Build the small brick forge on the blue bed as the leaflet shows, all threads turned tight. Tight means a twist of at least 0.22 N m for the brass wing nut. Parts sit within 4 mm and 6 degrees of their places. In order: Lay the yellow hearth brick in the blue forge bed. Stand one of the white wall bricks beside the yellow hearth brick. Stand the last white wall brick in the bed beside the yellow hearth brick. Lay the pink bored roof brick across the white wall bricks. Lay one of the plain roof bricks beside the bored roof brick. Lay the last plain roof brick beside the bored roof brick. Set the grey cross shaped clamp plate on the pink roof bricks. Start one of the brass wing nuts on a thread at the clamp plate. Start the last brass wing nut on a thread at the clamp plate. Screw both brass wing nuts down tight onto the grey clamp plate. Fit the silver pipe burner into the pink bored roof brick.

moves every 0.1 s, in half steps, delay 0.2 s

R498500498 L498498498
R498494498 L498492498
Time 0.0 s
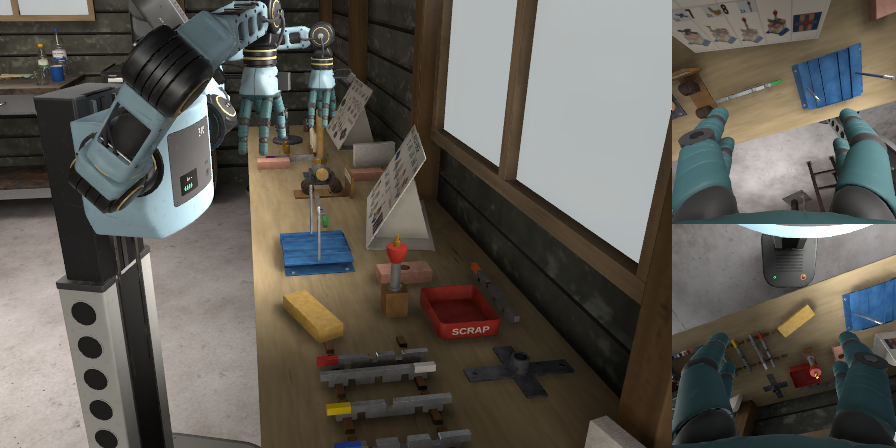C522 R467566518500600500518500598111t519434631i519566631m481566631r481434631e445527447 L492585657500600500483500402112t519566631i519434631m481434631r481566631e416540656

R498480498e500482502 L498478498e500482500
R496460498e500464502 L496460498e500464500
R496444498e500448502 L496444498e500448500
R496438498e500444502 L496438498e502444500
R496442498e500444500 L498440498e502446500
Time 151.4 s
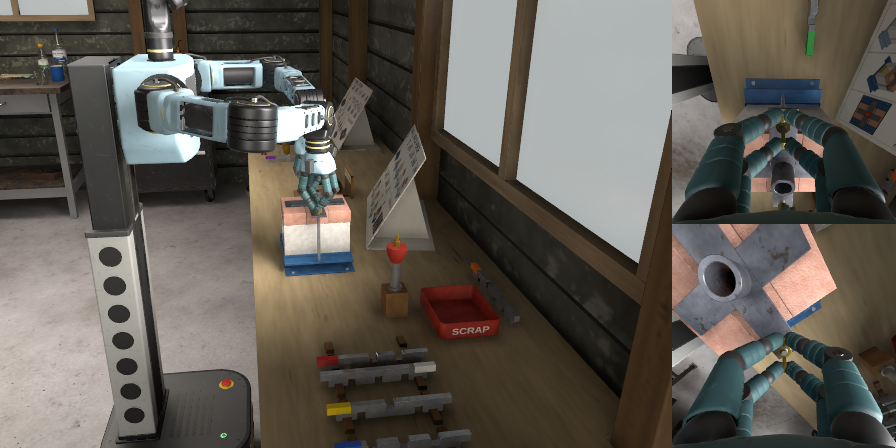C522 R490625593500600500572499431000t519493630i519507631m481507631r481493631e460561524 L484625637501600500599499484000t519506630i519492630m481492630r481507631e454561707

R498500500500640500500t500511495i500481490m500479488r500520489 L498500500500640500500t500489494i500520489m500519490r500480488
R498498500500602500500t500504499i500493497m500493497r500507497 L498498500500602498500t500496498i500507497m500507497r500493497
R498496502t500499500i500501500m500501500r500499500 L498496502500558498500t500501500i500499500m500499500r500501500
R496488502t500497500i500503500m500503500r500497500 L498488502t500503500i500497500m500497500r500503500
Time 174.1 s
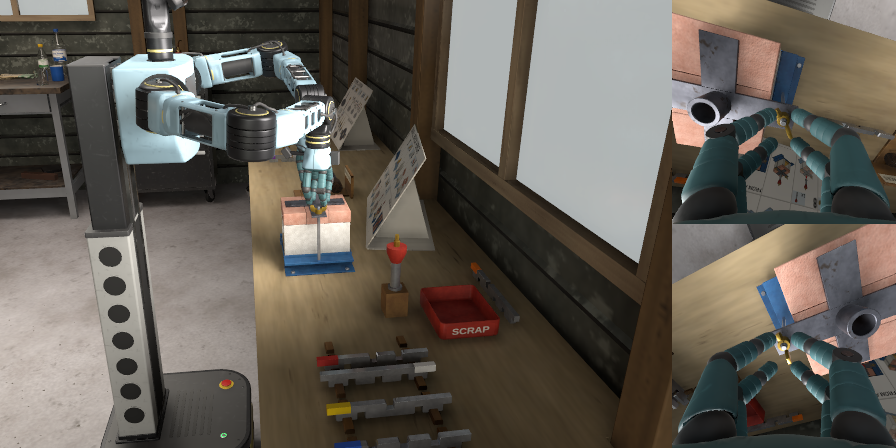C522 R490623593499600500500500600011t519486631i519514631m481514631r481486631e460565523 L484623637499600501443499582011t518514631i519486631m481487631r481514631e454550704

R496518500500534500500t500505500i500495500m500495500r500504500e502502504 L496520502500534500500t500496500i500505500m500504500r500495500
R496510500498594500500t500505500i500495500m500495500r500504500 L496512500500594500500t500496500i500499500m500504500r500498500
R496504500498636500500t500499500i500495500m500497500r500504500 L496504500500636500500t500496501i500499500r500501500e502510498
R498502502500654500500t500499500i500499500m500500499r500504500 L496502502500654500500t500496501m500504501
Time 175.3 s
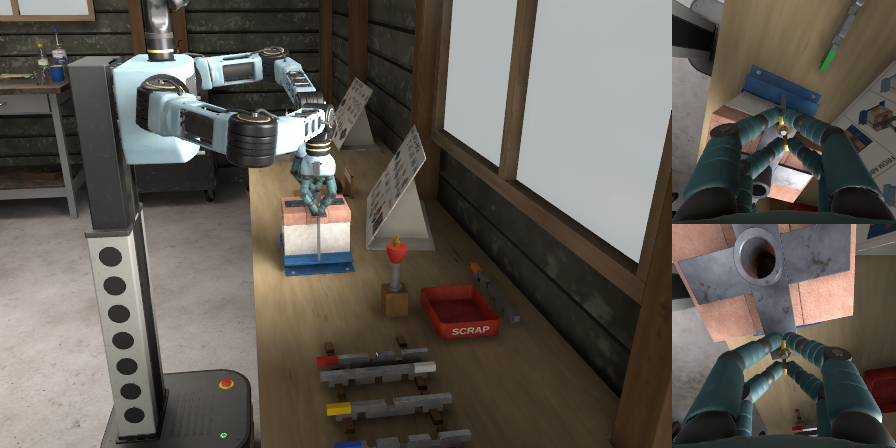C522 R491627594500600500596500473000t519492631i519507630m481508631r481493630e460568523 L484627637501600501595499531000t518504630i519489630m481495630r481510630e454554705

R494498500500662498500 L496498500500660498500
R494498500500652498500 L496498500500652500500
R494498502500610500500 L496498500500612500500
R494498502500562500500
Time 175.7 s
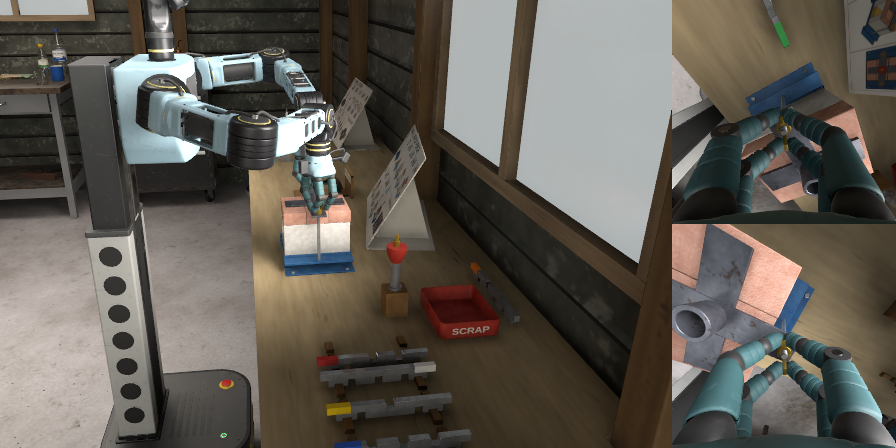C522 R491627593501600500539499408000t519492631i519507630m481508631r481493630e460569523 L484627637501600500584499446000t518504630i519489630m481495630r481510630e454555706

hold
hold
hold
hold
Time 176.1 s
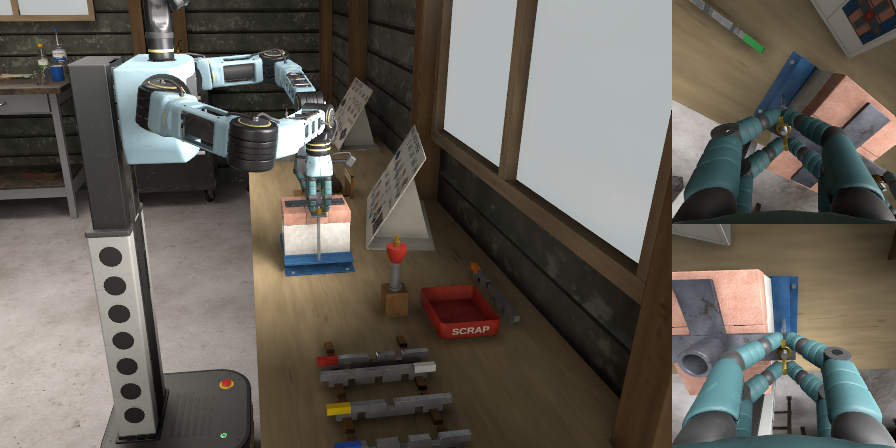C522 R491627593500600499512499401000t519492631i519507630m481508631r481493630e460570524 L484627637501600499566499425000t519504630i519489630m481495630r481510630e454556706

R494496502t500509496i500486493m500486494r500512494 L496494500t500492496i500513494m500512493r500487494
R494492502t500501500i500501500m500501500r500500501 L496490500t499500500i500499500m500499500r500500501
R494484502t500498500i500502500m500502500r500498500 L496484500t500502500i500498500m500498500r500502500e500484496
R494476502500494500500t500496500i500504500m500504500r500496500 L494476500500496500500t500504500i500496500m500496500r500504500e500482496
R496472502500472500500t500494499i500506499m500506499r500493499 L494472502500474500500t500509500i500494500m500493500r500506499
R498476502500442500500t500494500i500507500 L496476502500442500500t500510500m500492500r500507499
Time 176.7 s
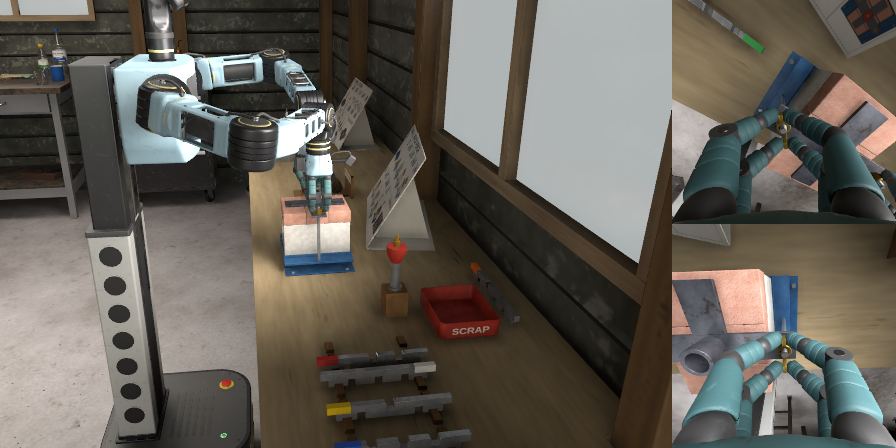C522 R490624593500600499514499401005t519489631i519510631m481511631r481490631e460569523 L484624637501600499567499426005t518507630i519486631m481492630r481513631e454554706

R500484502500402500500t500496500i500505500m500504500r500495500e502488500 L500484502500404500500t500507501i500499500m500494501r500502500
R500492502500372500500e502486500 L500494502500374500500
R498496500500354500500 L500498502500356500500
R496498500500348500500 L498498502500348500500e502490492
